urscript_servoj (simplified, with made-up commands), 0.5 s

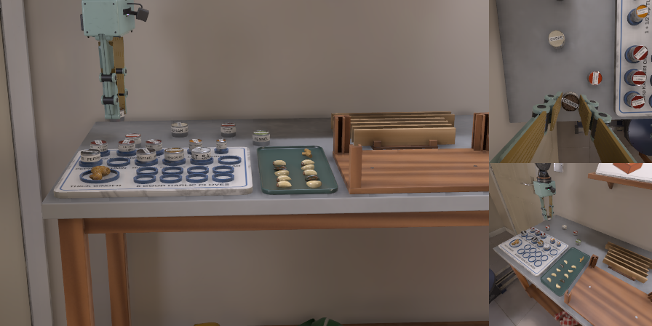R joints 35 50 94 0 35 65, 723 -479 79, 1 -1 -100, -98 17 -1, 37. Torso joints 165. Camera -1025 -741 472, 96 -1 -29, -2 -100 -1
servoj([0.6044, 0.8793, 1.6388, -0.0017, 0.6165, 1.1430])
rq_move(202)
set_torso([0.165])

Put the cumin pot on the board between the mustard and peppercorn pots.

servoj([0.7036, 0.7953, 1.8376, 0.0017, 0.5062, 1.0410])
rq_move(204)
